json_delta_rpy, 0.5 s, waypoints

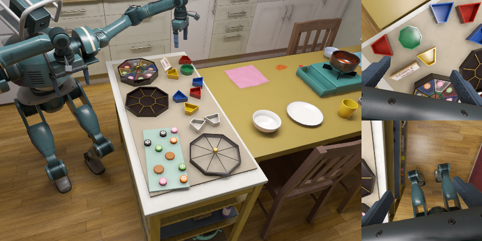R 352 21 254, 0 0 -100, 0 -100 0, 110. L 242 661 214, 13 -2 -99, 46 -88 8, 110. Base. Camera 1279 -212 937, -54 47 -70, 62 78 5

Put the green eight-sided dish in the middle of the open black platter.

{"right": {"position": {"x": 0.1, "y": -0.1, "z": 0.2}}, "left": {"position": {"x": 10.2, "y": 32.9, "z": -59.3}, "rotation": {"roll": 0.6, "pitch": 6.3, "yaw": 0.2}}, "base": {"forward": 0.0, "left": 0.2, "turn_left": 0.0}}
